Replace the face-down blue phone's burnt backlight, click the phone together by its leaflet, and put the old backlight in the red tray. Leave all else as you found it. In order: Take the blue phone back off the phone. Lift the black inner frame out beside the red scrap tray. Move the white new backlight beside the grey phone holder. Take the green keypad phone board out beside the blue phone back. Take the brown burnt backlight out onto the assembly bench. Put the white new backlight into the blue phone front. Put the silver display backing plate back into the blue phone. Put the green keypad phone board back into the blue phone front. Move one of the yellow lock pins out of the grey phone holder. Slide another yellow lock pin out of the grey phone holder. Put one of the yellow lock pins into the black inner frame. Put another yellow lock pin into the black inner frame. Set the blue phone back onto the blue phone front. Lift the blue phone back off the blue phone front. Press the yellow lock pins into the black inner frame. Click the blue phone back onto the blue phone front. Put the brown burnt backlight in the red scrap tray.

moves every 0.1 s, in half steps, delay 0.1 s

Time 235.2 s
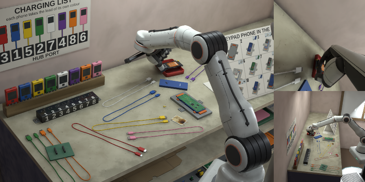C534 R557772703554583514486493599000t524554655i527575657m509562598r486558587l469557578e579676580

hold
hold
hold
hold
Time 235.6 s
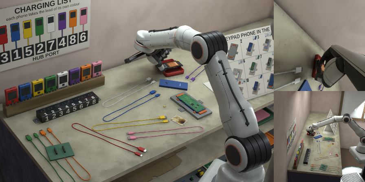C534 R557772703554583514486493599000t524554655i527575657m509562598r486558587l469557578e579676580

hold
hold
hold
hold
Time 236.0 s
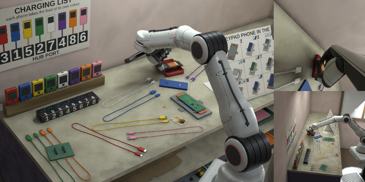C534 R557772703554583514486493599000t524554655i527575657m509562598r486558587l469557578e579676580

hold
hold
hold
hold
